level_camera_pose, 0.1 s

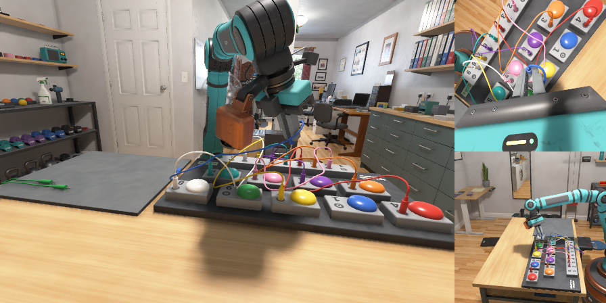R 148 100 481, 41 85 33, 61 1 -79, 10. Base. Camera 289, 1 29 96, 100 -3 0
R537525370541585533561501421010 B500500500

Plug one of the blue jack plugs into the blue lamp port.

R548532358543576549575501434000
